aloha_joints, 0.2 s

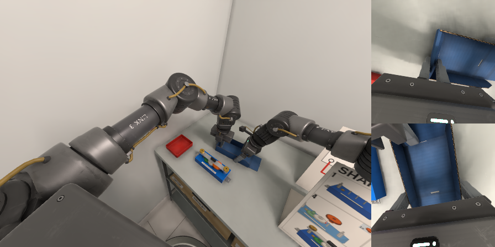R joints 89 14 -106 72 -56 10 73, 622 -72 865, 7 31 -95, 97 -22 0, 103. L joints 98 -5 -128 61 -56 21 -31, 629 43 875, 7 -2 -100, -22 -97 0, 15. Torso joints 731. Base. Camera 126 34 1435, 69 31 -65, 40 -91 0
[1.710, -0.094, -2.226, 1.063, -0.985, 0.371, -0.547, 0.14, 1.546, 0.253, -1.854, 1.257, -0.974, 0.167, 1.280, 0.94, 0.731, 0.000, 0.000, 0.000]

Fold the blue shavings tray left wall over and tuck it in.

[1.702, -0.086, -2.217, 1.061, -0.992, 0.361, -0.560, 0.07, 1.546, 0.249, -1.854, 1.250, -0.973, 0.174, 1.277, 0.91, 0.730, 0.000, 0.000, 0.000]
